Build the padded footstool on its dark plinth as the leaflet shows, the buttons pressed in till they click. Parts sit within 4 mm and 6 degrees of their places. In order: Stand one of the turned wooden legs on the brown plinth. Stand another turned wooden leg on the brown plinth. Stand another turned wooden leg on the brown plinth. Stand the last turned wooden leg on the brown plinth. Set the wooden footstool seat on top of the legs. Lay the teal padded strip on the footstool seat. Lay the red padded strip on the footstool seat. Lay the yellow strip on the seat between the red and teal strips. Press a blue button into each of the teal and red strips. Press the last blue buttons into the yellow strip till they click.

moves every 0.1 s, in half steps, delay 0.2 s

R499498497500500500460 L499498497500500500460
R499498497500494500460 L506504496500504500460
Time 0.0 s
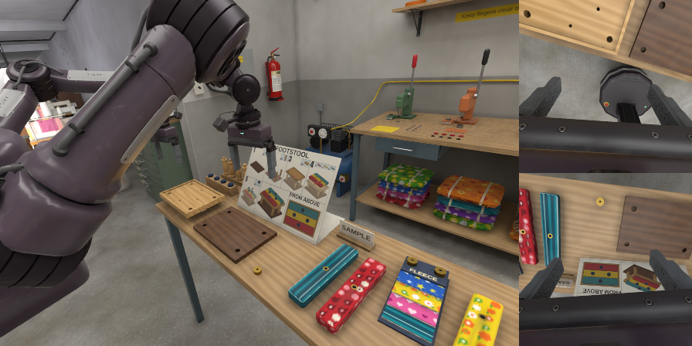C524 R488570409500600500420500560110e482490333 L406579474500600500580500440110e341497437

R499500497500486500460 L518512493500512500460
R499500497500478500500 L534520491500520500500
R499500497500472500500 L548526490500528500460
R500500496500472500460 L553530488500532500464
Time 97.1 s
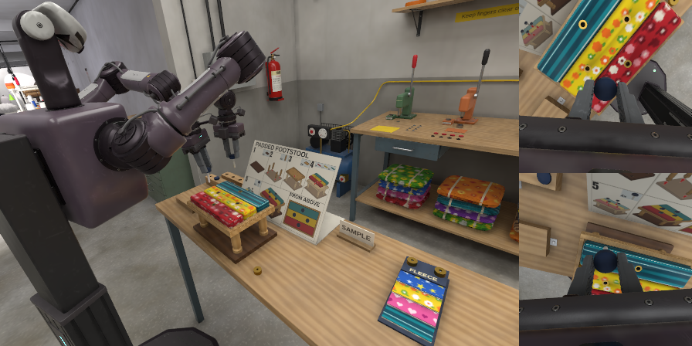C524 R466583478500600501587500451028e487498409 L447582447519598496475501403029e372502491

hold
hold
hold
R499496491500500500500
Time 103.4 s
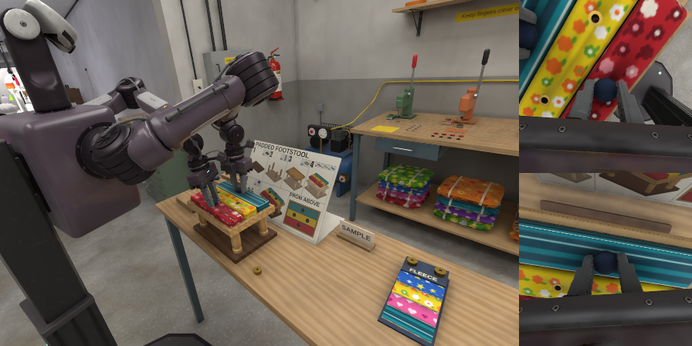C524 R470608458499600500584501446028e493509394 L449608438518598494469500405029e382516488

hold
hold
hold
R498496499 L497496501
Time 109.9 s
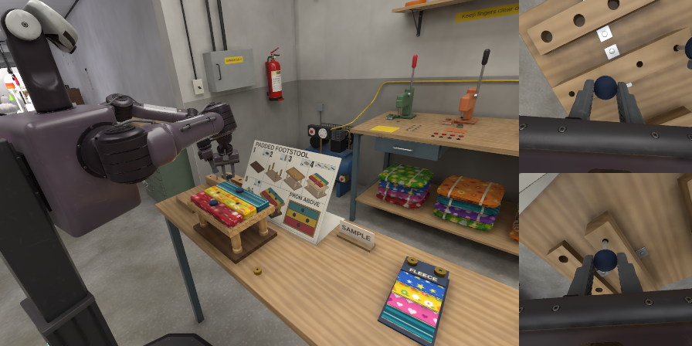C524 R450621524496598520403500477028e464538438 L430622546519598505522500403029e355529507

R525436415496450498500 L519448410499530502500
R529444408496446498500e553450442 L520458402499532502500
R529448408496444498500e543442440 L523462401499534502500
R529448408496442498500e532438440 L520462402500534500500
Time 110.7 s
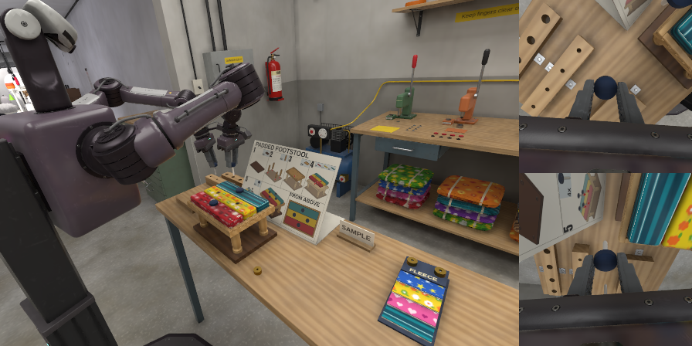C524 R461594489488599509445501416028e486513413 L439600509519598496478501402029e352514504

R522468398496440498500e511466433 L518462401500534500500
R517484394497440503500e517484431 L518462403500532500500
R511498394498440506500 L519462404497532501500
R506512394499442506500 L519474404498534499500
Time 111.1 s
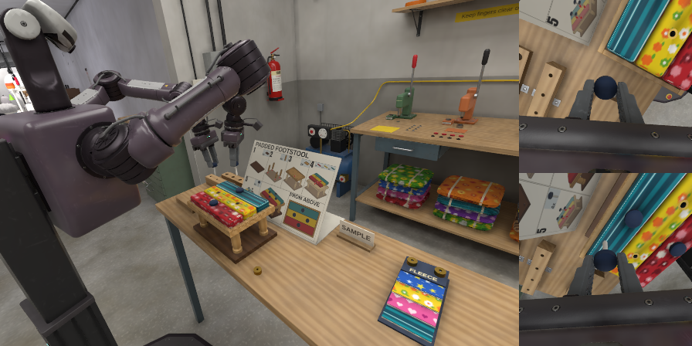C524 R467586468486599502487500401028e489503396 L443592487516598492453501411029e358508500

R504520395499444506500 L518494401498534499500
R501518407500450504500 L516508411498530499500e541498474
R499514426498460504500 L512516431499524497500
R497508451499474502500 L506514457499516497500
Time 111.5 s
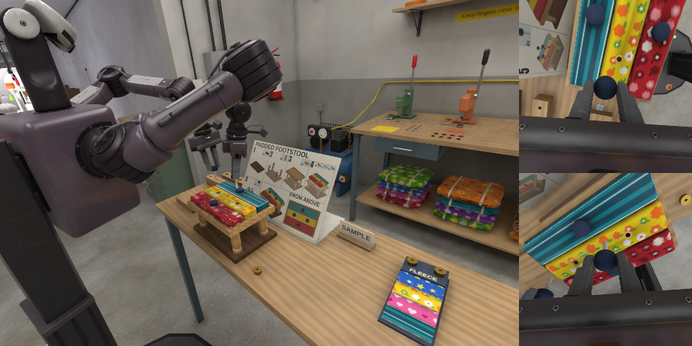C524 R469589444482598494530500405028e494504378 L448588466514598487433500426029e366505495

R495502481500488500500
hold
hold
hold
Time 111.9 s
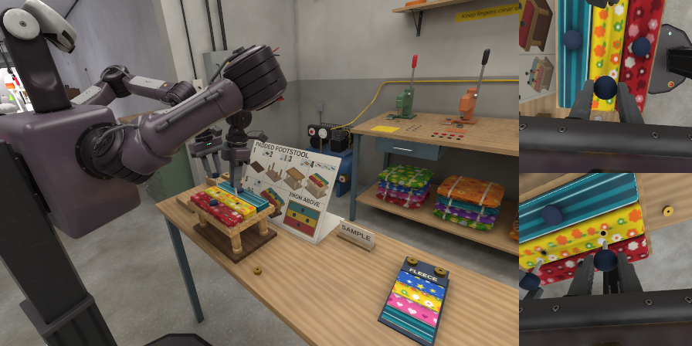C524 R469591436482598491546500411028e495507370 L450591458513598486426500433029e370505492

hold
L497498497
R496498500
L496498498
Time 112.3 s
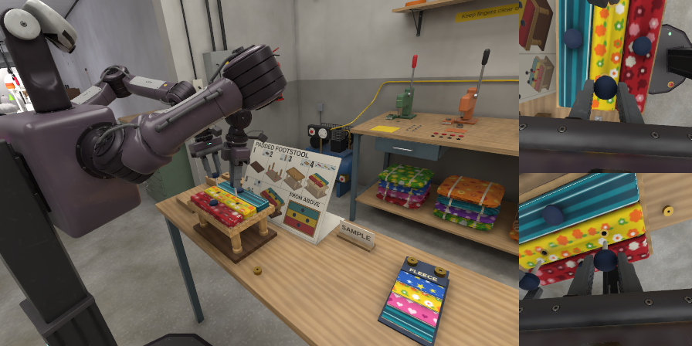C524 R469591436482598491546500411028e495507370 L450591458513598485426500433029e370505492

hold
hold
R496498498 L496498498
R496500498 L496500498
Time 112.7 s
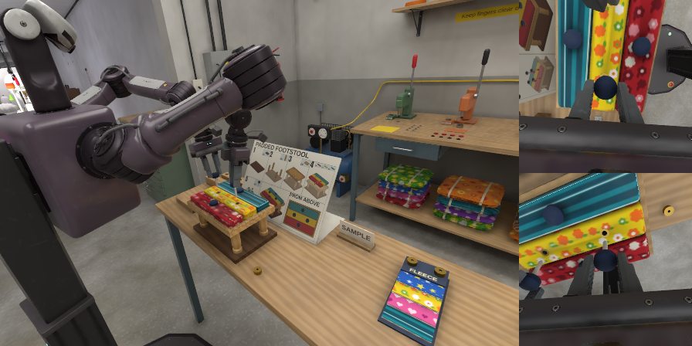C524 R469590436482598491546500411028e495507371 L450591458513598485426500433029e370505492

R496512498e498496510 L495512502502500501500
R497524501 L493524506
R497526501500500500500 L494524504
R497524501 L495522502
R498520499 L496520500
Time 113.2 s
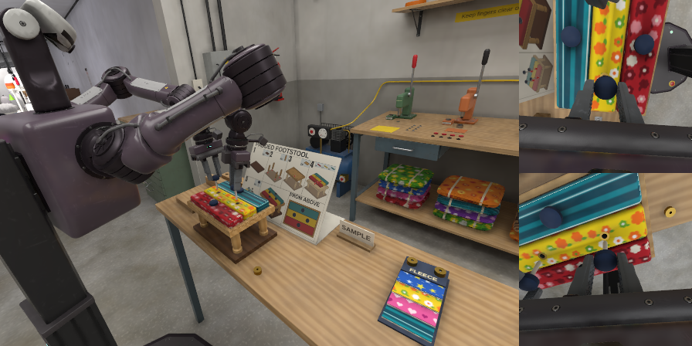C524 R469594436482598491546500411028e495507371 L449594459513598486426500433029e371506492

R496518498 L496518498
R496510498 L497510497
hold
hold
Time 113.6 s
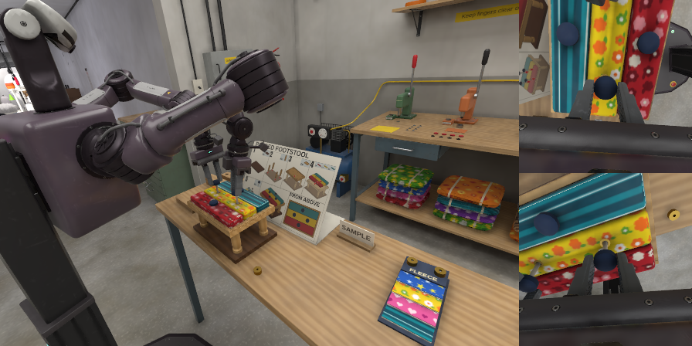C524 R469599436482598491546500411028e496509372 L449599459513598486426500433029e372509493

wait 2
L497498501
R496498500 L497498503
hold
R496498500
hold
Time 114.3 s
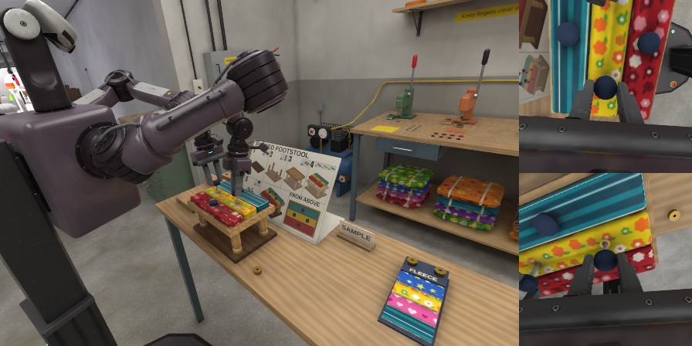C524 R469599437482598491545500411028e496509373 L449599459513598486426500433029e372509493

hold
R498514499 L496514500
R498528499 L496530498
R498534499 L498536499
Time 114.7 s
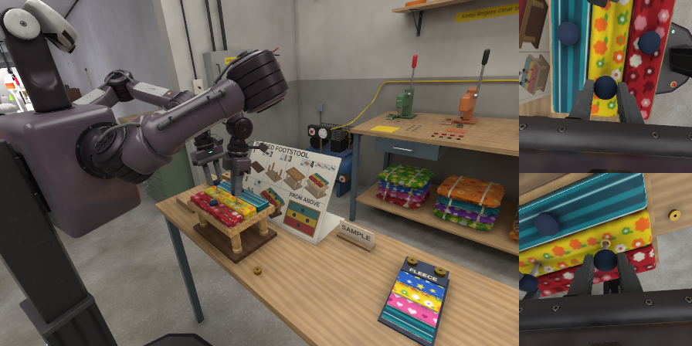C524 R469599437482598491546501411028e496509373 L449599459513598486426500433029e372509493

R498532499 L498534499
R498518499 L498526499
L496520498
L496518500
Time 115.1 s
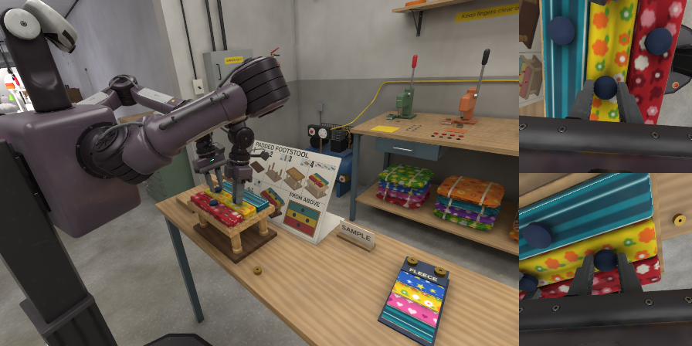C524 R469607437482598491546500411028e497512375 L449607459513598486426500433029e374514494

L496526500e508508497
L496528500
L496532500
hold
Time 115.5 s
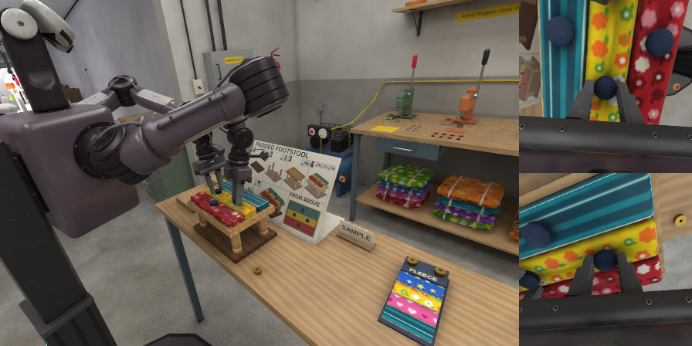C524 R469606437483598492546500411028e497512375 L449608459514598486426501433029e374514494

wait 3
R500500500
R502500501
hold
hold
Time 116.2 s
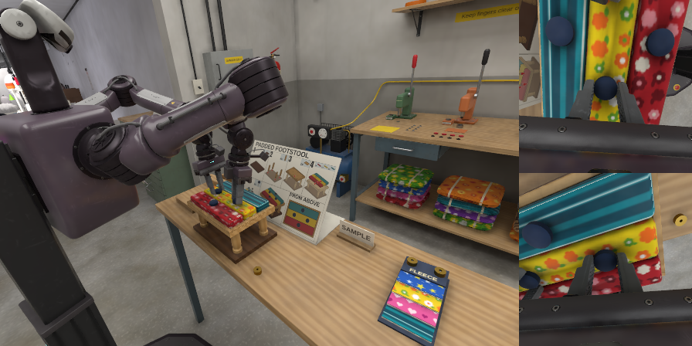C524 R469607437482598491546500411028e497512375 L449608459514598486426501433029e374514494

hold
R500510500 L496520500
R500518500 L496510500
R500520500 L496502500
R500526500 L496496500
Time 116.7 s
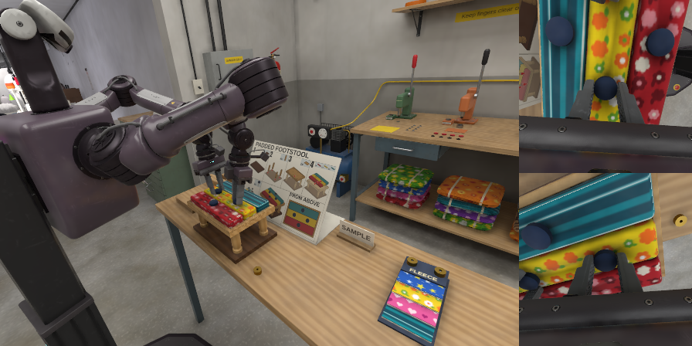C524 R469607437482598491546500411028e497512375 L449608459514598486426501433029e374514494

R500530500e504516511
R500532500499500497500e509524510
R501532498e508520508
hold
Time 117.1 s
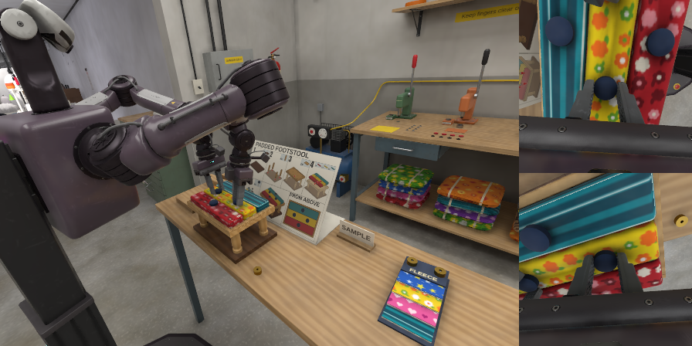C524 R469608437481598491546500411028e497513376 L449608459514598486426501433029e374514494

hold
R500520500
R500510500
R500502500
R500496500501500498516 L496496500499500502516
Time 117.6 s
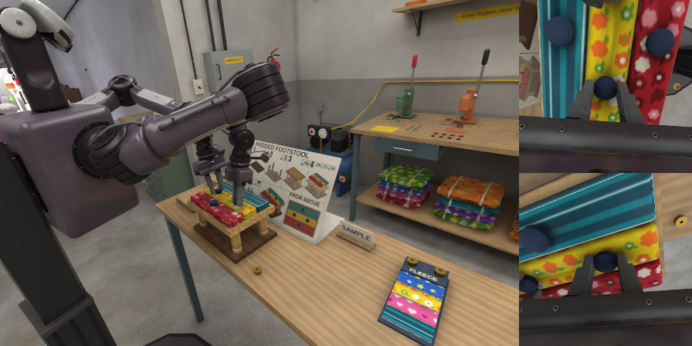C524 R469608437482598490546500411028e498514376 L449608459513598486426501433029e374514494

hold
hold
hold
hold
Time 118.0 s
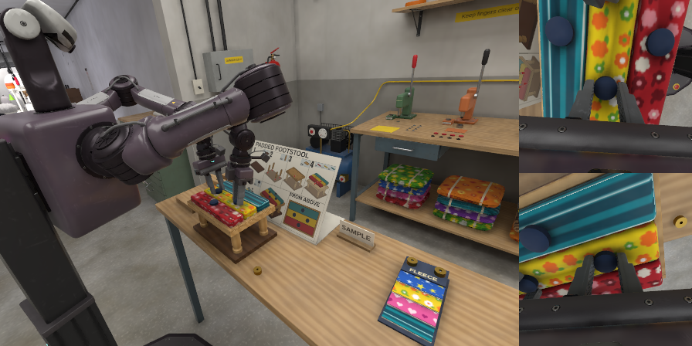C524 R469608437482598490546500411028e498514376 L449608459513598486426500432029e374513494

hold
R496496498 L496496498
R496482498 L496474498
R496462498500500500536 L491452501501500498536
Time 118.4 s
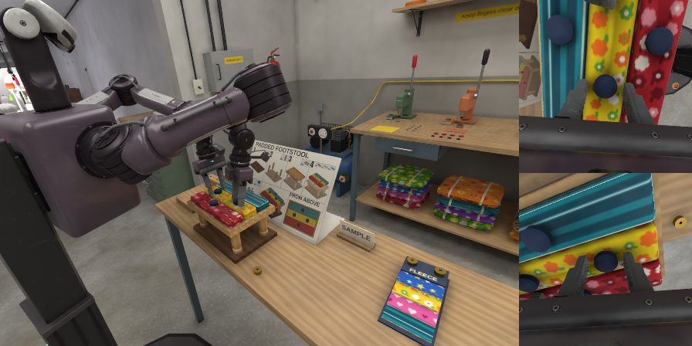C524 R469607437482598491546500411044e498514375 L449607459513598486426500433045e374513494

R501444492 L466438503
R508434482e491480475 L440434509
R515434470e487472460 L418438513
R522442459e487478453 L409448515
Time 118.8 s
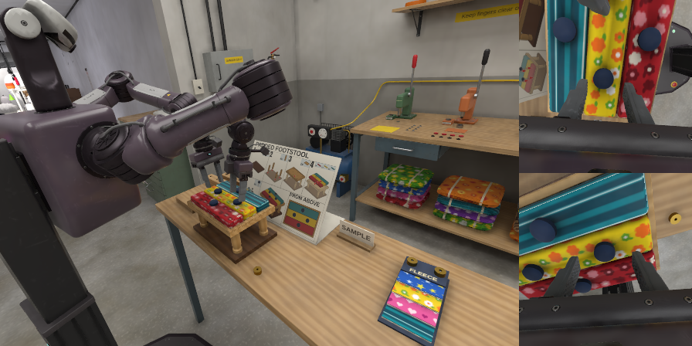C524 R470600436482598491546500411072e497512373 L446598460513598486426501433045e369509495

R521452461e491488461 L418460513
R517466470e488482471 L438472508
R510482482 L468486504
L488496502
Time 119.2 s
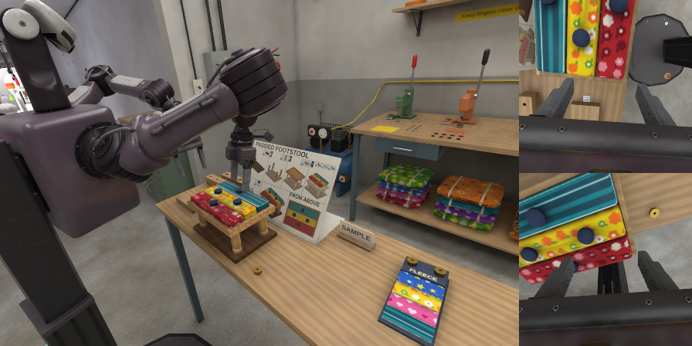C524 R474587429482598491546500411080e495508362 L429587463514598486426501433081e351503500

hold
hold
hold
L496498498
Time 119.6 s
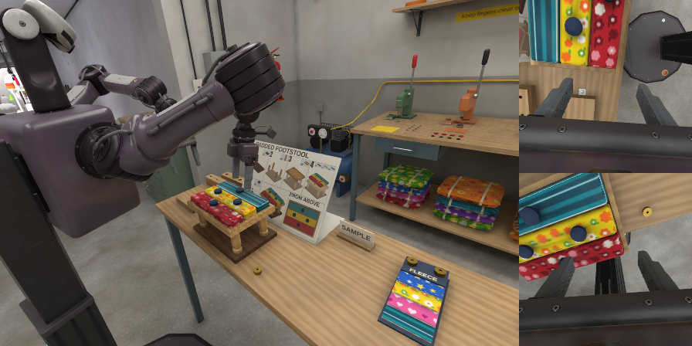C524 R476585427482598491546500411080e493506360 L425585463513598486426500433081e347502501

R494498498
R494498498
R494498498
hold
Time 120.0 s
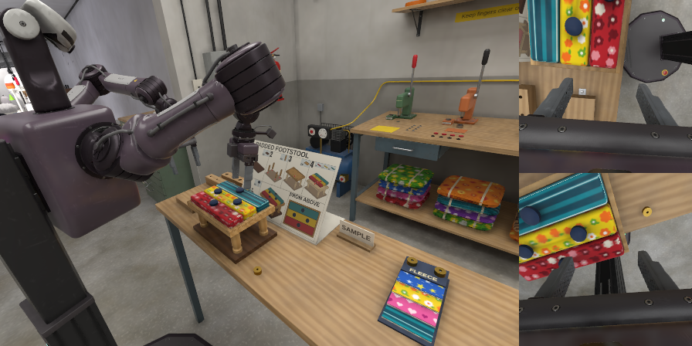C524 R476585426482598491546500411080e493506360 L425585463513598486426501433081e347502501

hold
hold
hold
hold
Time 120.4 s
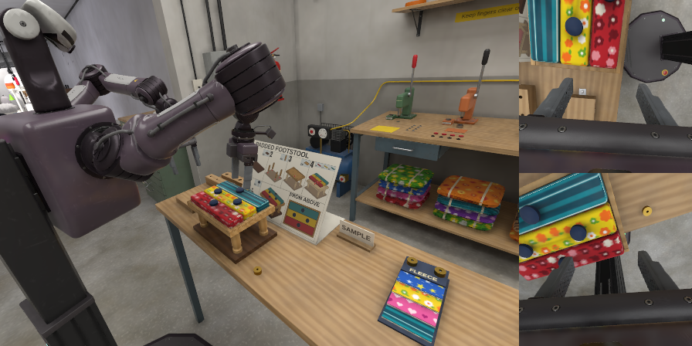C524 R475585426482598491546500411080e493507359 L425585463513598486426500433081e347502501

hold
hold
hold
hold
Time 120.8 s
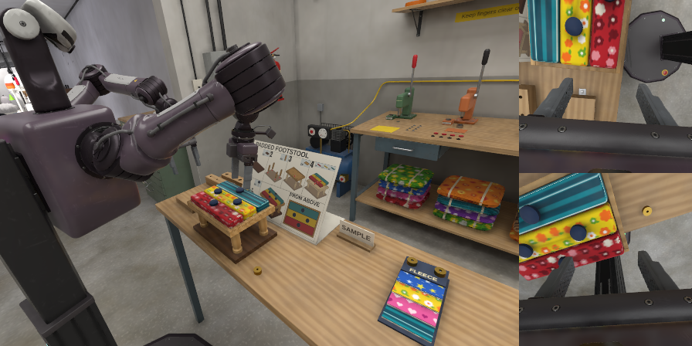C524 R475585426482598491546500411080e493507359 L425585463513598486426501433081e347502501

done
